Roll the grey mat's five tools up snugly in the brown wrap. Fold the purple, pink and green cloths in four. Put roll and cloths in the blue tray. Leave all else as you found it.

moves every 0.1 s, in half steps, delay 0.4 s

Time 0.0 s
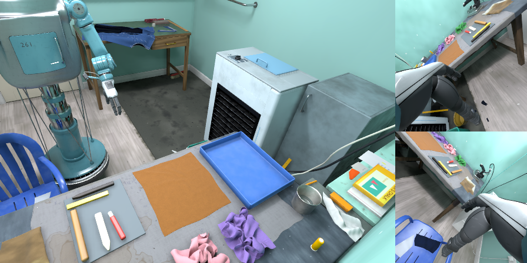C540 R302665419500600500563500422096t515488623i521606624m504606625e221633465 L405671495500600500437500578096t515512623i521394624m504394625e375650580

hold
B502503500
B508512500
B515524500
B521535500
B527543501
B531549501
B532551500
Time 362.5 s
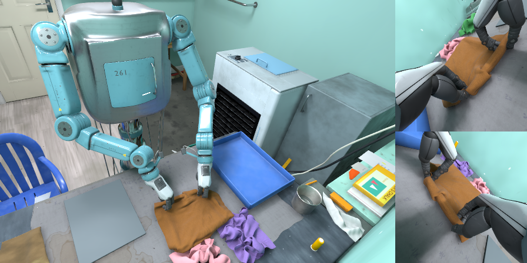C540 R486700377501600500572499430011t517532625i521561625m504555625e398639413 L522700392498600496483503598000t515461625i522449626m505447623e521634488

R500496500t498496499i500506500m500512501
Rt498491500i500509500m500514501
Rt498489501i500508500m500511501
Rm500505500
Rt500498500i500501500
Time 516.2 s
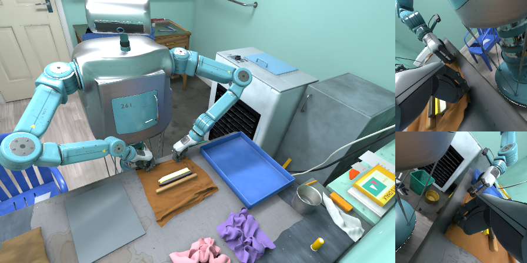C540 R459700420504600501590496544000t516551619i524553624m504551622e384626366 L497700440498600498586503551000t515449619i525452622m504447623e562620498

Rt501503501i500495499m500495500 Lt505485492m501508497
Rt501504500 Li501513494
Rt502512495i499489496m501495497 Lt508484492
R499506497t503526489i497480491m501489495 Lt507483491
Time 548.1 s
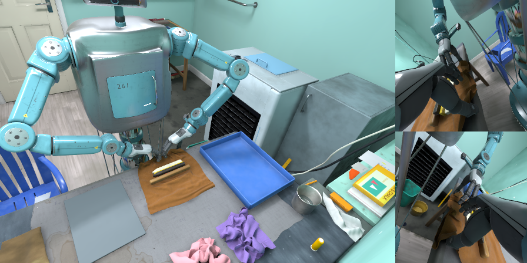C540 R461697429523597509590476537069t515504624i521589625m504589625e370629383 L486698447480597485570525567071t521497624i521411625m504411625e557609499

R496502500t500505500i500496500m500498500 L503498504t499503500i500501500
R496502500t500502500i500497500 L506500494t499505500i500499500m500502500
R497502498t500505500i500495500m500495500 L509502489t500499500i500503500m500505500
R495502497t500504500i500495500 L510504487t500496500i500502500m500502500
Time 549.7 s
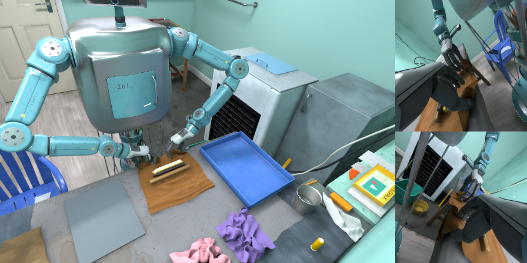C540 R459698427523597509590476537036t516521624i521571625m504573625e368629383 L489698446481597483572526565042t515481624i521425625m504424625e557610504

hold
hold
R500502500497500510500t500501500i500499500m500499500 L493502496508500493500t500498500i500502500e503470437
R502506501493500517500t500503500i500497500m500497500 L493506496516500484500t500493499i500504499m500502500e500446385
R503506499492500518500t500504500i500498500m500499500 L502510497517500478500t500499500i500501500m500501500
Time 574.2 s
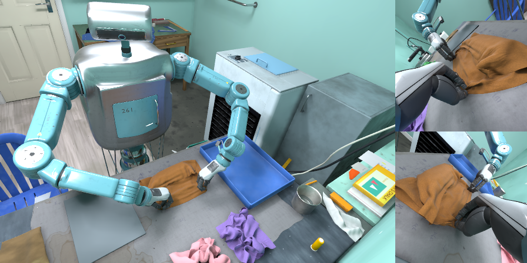C540 R482700374505600504587494549000t516543621i521557624m504557623e392634366 L526700402495600496580507560000t515458622i521444624m504444624e559631482

R501496498i499488496 L501494498
R503494499t501514494m501495498 L499494497
R504494497i499487495 L501492498t502483493
R502492497 L501492498m500505498
R503490495501502498500 L502490497i499513495
R503488495 L503488495
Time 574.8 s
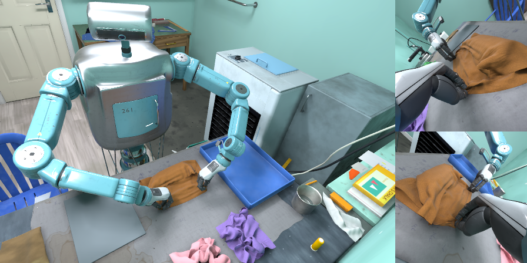C540 R482700374505600504587494549000t516544621i521557625m504557624e392634366 L526699402495600496580507560000t515458622i521444625m504445624e559631482

R503488495498502499500 L504488493i498514494
R504488493498502499500 L504490493t503483493m501505498
R503492495500502500500 L503494495
hold
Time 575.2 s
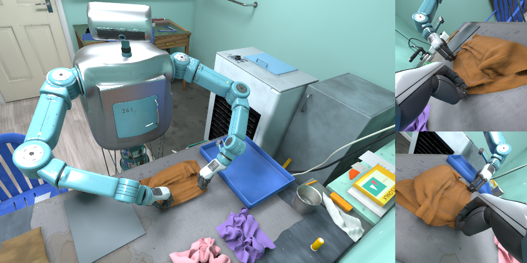C540 R483698373505600504587493548000t516544622i520557625m505556624e392633365 L526697401495600496580507560000t515458622i522444625m504445624e559630482

hold
R501500498 L501498498e501494498
R505500491 L505500491e499494493
R511502485 L511500485
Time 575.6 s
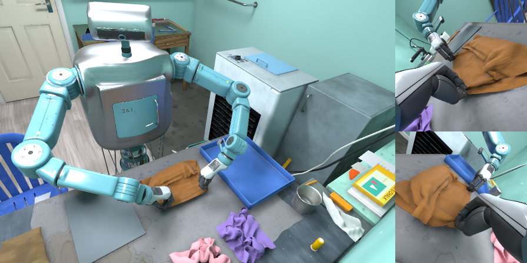C540 R483696372506600503588493547000t516544622i520557625m505556624e392632365 L527696400495600496580507560000t514458622i520444625m504445624e559630481

R513502482 L513502482
R513502482 L514500480
R511500481 L511502481
R512500479 L511502481
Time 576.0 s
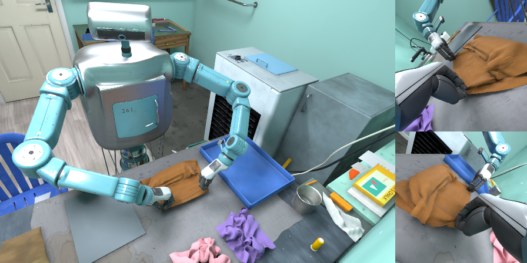C540 R484696371506600503588493547000t516544622i520557625m505556624e393632365 L527696399495600496580507560000t514458622i520444625m505445624e559629480

R512500479 L514500480
R514500480 L514498480
R514500478 L514500480498500499500
R514500478498500499500 L513500477
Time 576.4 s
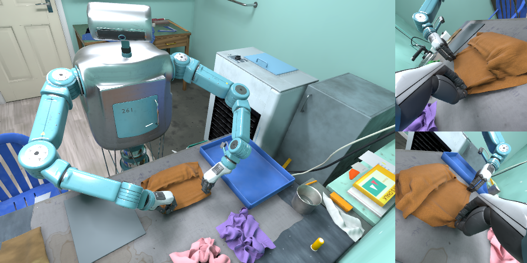C540 R487696367506600503588493547000t516544622i520557625m505556624e396633366 L530696395494600496580507560000t514458622i520444625m505445624e558630477

R514500476 L515500477498500499500
R514498476497500498500 L515498477497500498500
R514498476 L514498478
R514496478495500497500e520492502 L513496477497500498500
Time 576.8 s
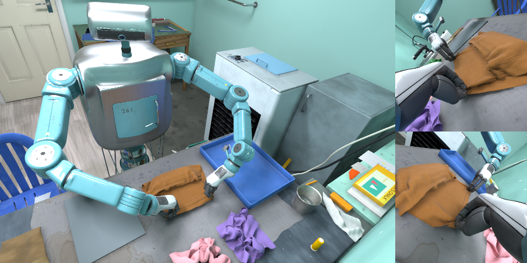C540 R489696363506600504588493547000t516544622i520557625m505556624e400634367 L533696390495600496580507560000t514458622i520444625m505445624e556631473

R514496478495500497500e518492501 L514496476495500497500
R514496480495500497500e517496503 L514496478495500497500
R508500486 L510498487
hold
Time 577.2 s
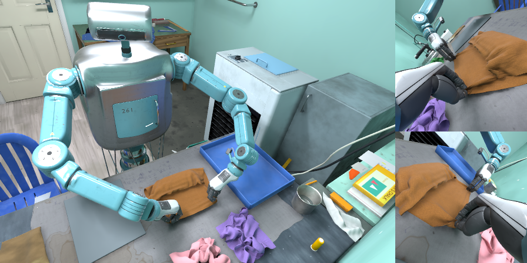C540 R492696358507600502588493547000t516544622i520557625m505556624e405634368 L536695385495600494580507560000t514458622i520444625m505445624e554631469

R500500500
hold
hold
hold
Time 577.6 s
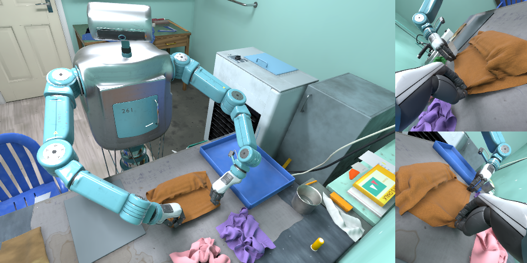C540 R495695354508600499588493548000t516544622i520557625m505556624e408633368 L538695382497600491580508560000t514458622i520444625m505445624e552631466

R497488505497500498500 L497488505496500495500
R494478510494500494500 L494478510492500493500
R490472513491500492500 L492472514491500495500e522478531
R489472515490500494500 L490472513491500495500
R489472515490500494500 L490472513490500494500
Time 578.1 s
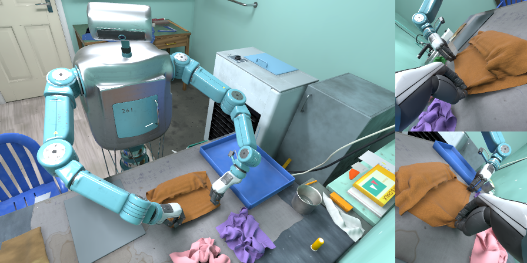C540 R495695354508600499588493548000t516544622i520557625m505556624e408633368 L538695382497600491580508560000t514458622i520444625m505445624e552632466

R490474517490500494500 L489474515490500494500
R490474517491500492500 L490476517490500494500
R487478518491500492500 L490476517490500494500
R487480518491500492500e470478492 L489478519490500494500
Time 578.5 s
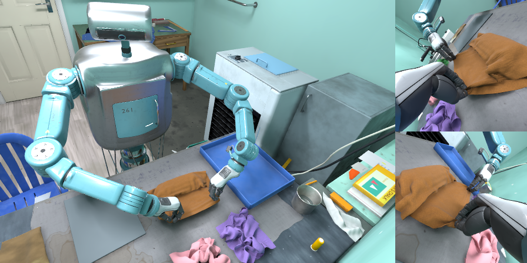C540 R493690356512599493587493548000t516544622i520557625m505556624e401630366 L537689384501599485580508559000t514458622i520444625m505445624e556628472

R488478521490500494500 L487478518490502494500
R487478523491500495500 L486480520490502494500
R486480522490500494500 L486480520490500494500
R486482522491500492500 L487482523490500494500t503482492
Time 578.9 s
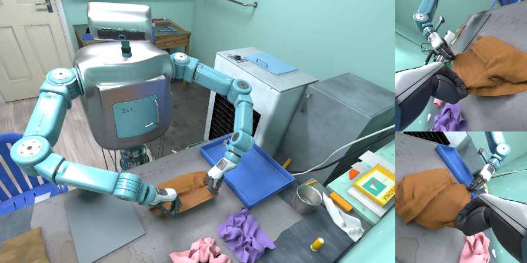C540 R491685360517597485587492549000t516544622i520557625m505556624e394627364 L535684387506597478580509559000t514458622i520444625m505445624e560625479

R485484523491500492500 L486484524490500494500
R485486523490500494500 L486486524488500493500
R485486526488500493500 L485486523489500491500
R484490525488500493500 L484490525489500491500
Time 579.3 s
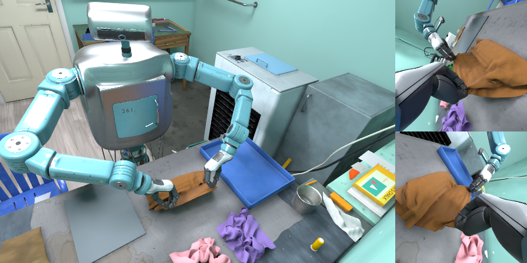C540 R489680364522595478587492549000t516544622i520557625m505556624e388622363 L532680391510595470581509558000t514458622i520444625m505445624e562622486

R483492527488500493500 L484492525488500493500
R483492527488500493500 L484494528488500493500e503492531
R483492527488500493500 L484494528488500493500
R483496527489500491500 L483494527488500493500
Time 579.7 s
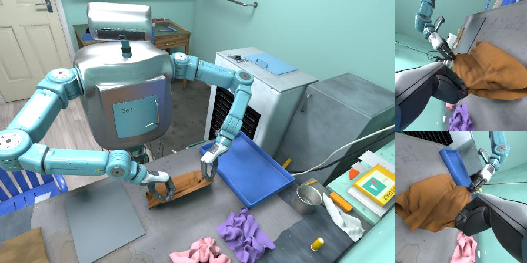C540 R486677369527592470586491550000t516544622i520557625m505556624e383621362 L529676396515591462582510557000t514458622i520444625m505445624e563620493

R483496527489498491500 L483496527491500492500
R482500529488498493500 L483498527489500491500
R482502529488500493500 L483500527488500493500
R483504527488502493500 L483504527488500493500
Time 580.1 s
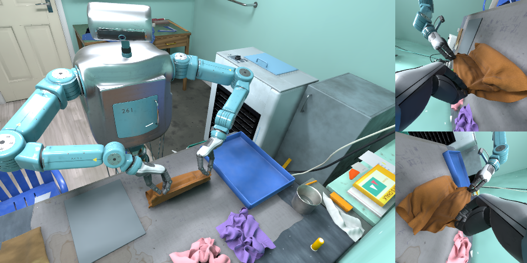C540 R482675374531587462586491550000t516544622i520557625m505556624e378623363 L526674401520586454582511556000t514458622i520444625m505445624e564619499

R483506527488500493500 L483506527488500493500
R484508528488500493500 L483510527489500491500
R484510528489500491500 L485510526489500491500
R484512525489500491500 L485512526488502493500
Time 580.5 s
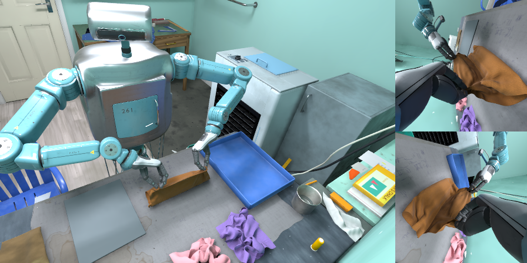C540 R479674380537581455585491552000t516544622i520557625m505556624e373628365 L523674406525581447583511555000t514458622i520444625m505445624e564621506

R484514525488500493500 L485514526488500493500
R484516525488500493500 L485514523489500491500m500506497
R484518525488500493500 L486516522489500491500
R486520522488500493500 L486520520488500493500
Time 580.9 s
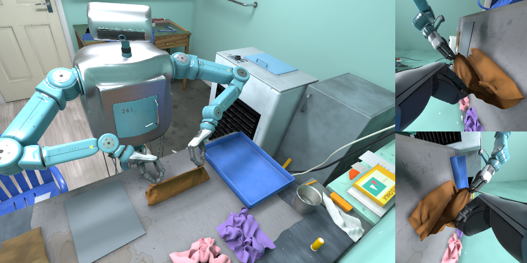C540 R475676385541575448585490552000t516544621i520557625m505556624e370635368 L519675412529575440583511554000t514458622i520444625m505445624e562625512

R488522521490500494500 L486522520488500493500
R488524521490500494500e488526516 L490524517490500494500
R487522518491500492500 L491524516491500492500
R491514511 L495516509
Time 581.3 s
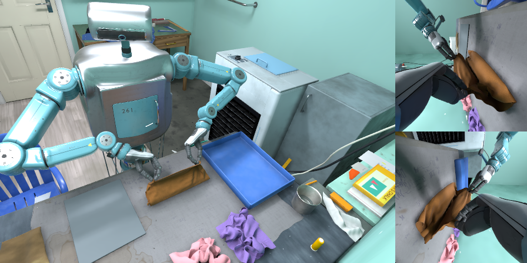C540 R472678390544569442584490553000t516544621i520557625m505556624e367642371 L517678416533568435584511553000t514458622i520444625m504445624e560629518

R498506503
hold
hold
R499500502 L499500502
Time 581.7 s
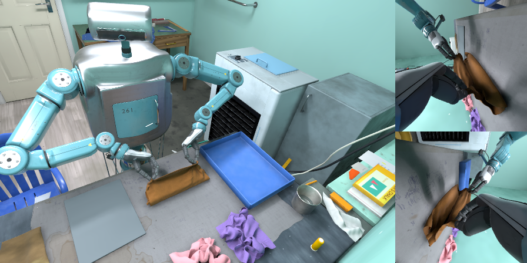C540 R470683394548561436584490554000t516544621i520557625m505556624e364647375 L514683420536561429584511552000t514458622i520444625m504445624e558634522

R495506504497500498500 L496506507497500498500
R491512511493500496500 L492512514491500495500
R489516515490500494500 L490516517490500494500
R491516516490500494500 L490514517491500495500
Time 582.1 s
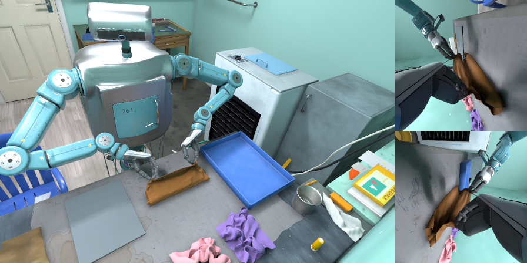C540 R469684395548560436584490554000t516544621i520557625m505556624e364648376 L514683421537560429585511552000t514458622i520444625m504445624e557634523

R491516516491500495500 L490514517491500495500
R489514515491500495500 L488514516491500495500
R489512515491500495500 L489514515491500495500
R490512513493500496500 L492512514494500494500
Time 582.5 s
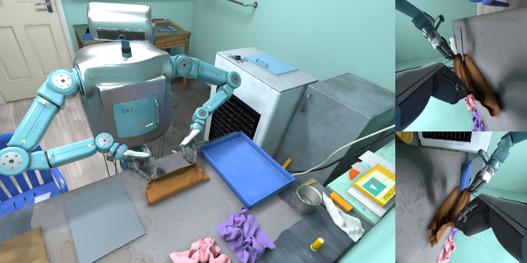C540 R468685397550556433583490554000t516544621i520557625m505556624e362651379 L512685423538555426585511552000t514458622i520444625m504445624e555637526

R492512514493500496500 L492512514494500494500
R492512514493500496500 L492512514493500496500
R492510514494500494500 L490512513493500496500
R490510513494500494500 L490510513493500496500
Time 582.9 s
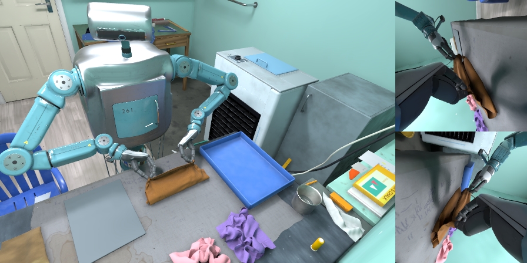C540 R466688400552550430583491555000t516544621i520557625m505556624e360655383 L510688426540549422585511551000t514458622i520444625m504445624e553640529

R490512513495500497500 L492510514495500497500
R493510512495500497500 L492510514495500497500
R495506509 L495506509
L498502503
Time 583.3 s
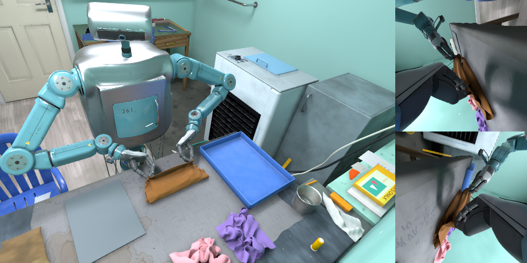C540 R464690402553544428583491555000t516544621i520557625m505556624e358658386 L509690429541544420586511550000t514458622i520444625m504445624e550642532

hold
hold
R500504500497500498500 L499506502497500498500
R500508500493500496500 L499510502494500494500
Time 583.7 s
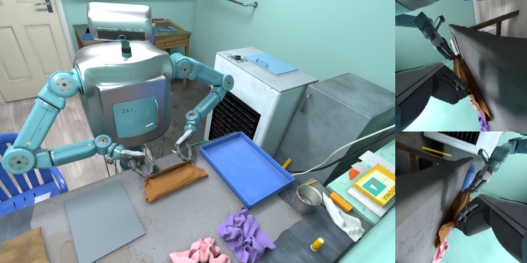C540 R463692405554541426583491556000t516544621i520557625m505556624e356660389 L507692431542540419586511550000t514458622i520444625m504445624e549643534

R499510502491500495500 L499510502492500493500
R499510502493500496500 L499510502491500495500
R499508502495500497500
hold
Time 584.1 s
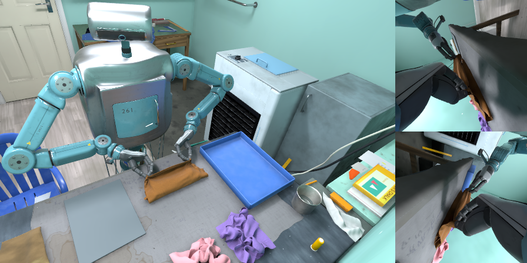C540 R463692405554540426583491556000t516544621i520557625m505556624e356660390 L507692431542539418586511550000t514458622i520444625m504445624e548644534

hold
L500500500
hold
R498500499t501509497i500490497m500497499 L502502501t503488495i500510496m500503498
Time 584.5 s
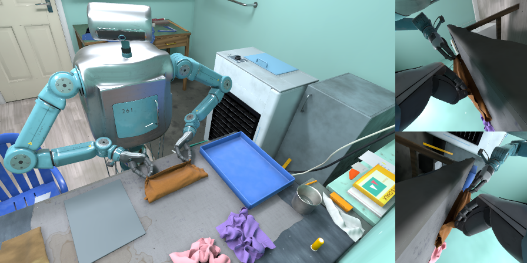C540 R463694405555534424582491556000t516544621i520557625m505556624e356662391 L507694432544533416586511549000t514458622i520444625m504445624e547646535

R497500501t500497501i500498499m500502501 L501502503t502500500i501502499m500499500
R495502502t499488503i501505501m500507502 L501502507t501511502i501493501m500492501
R492502502i500504500m500505501 L500502509t501509502i500496500m500496501
R490502506t499486502i501510501m500508501 L499502511t500513502i500491501m500492501
R490500510t500496500i500503500m500501500 L498500512t500504500i500498500m500498500
R489498512t500494500i500506500m500506500 L496498516t500507500i500494500m500493500
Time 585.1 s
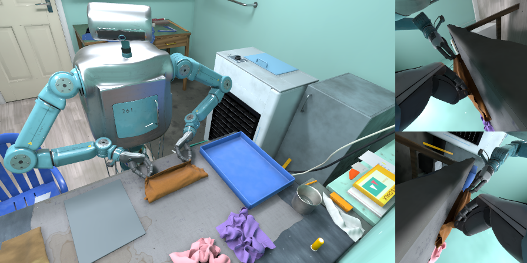C540 R463694405556534424582491556000t516543622i521557625m505557624e356662392 L507694432544534416586511549000t514458623i521444625m504444624e547646535

R486498513t500495500i500505500m500505500 L495498518t500506500i500494500m500494500
R486496513i500504500 L492496518
R489494512e496496500 L493494517
R493496508 L495496509
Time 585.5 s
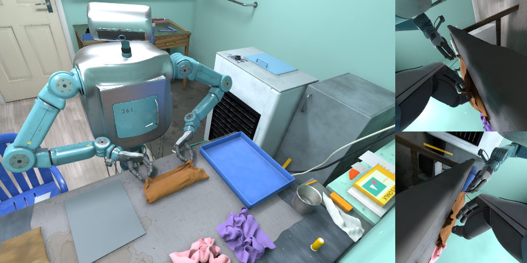C540 R461695406555534424582491556020t515529625i521565625m505564625e354661392 L507694434544533416586511549018t515470625i521437626m504437625e547645536

L498500503
R500500500
hold
L500498500
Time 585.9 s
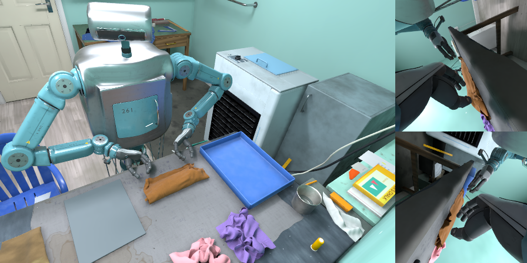C540 R458694409556534424582491556029t515525624i521569625m504569626e352661393 L505694438544534416586511549029t515475625i521431626m504431625e547643537

R500490500e486498522 L500490500e499492502
R500474500e470488545 L500474500e492480509
R499458502e467476555 L499458502e486468517
R499448502e471470552 L499448502498500499500e485462519
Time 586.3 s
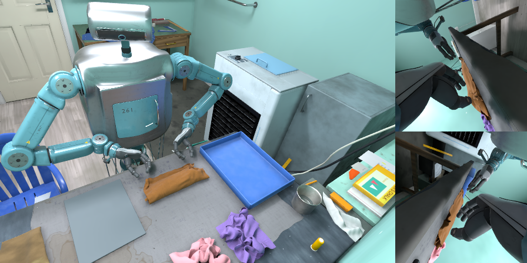C540 R458694409555534424582491556030t515524624i521569625m504569626e352661393 L505694438544533416586511549030t515476625i521431626m504431625e547642537

R500448500e476468546 L500448500e486462517
R500454500e483466539 L501454498e487464515
R500458500e486466538 L501458498e485466514
R500460500e486468541 L500460500e482468515
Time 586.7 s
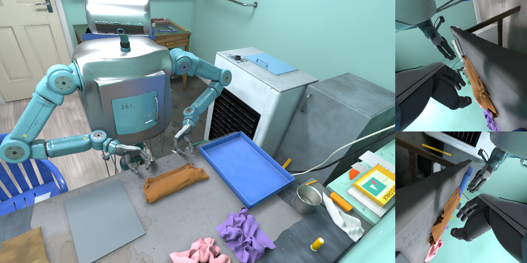C540 R458687409555534424582491556030t515524624i521569625m504569626e348658400 L505687438544533416586511549030t515476625i521431626m504431625e545638539

R500468500e488470546 L500468500502500501500e480472516
R500482500e489480549 L500482500e478484515
Re492494535 Le485496510
R500502500
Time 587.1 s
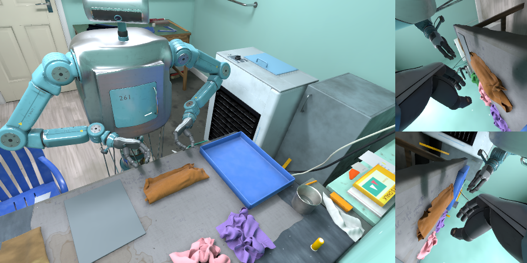C540 R458677409556534424582491556030t515524624i521569625m504569626e344651409 L505677438544533416586511549030t515476625i521431626m504431625e543630543

hold
hold
R500498500
R498496495507502499500 L500498496503496506500t500505500i500495500m500495500
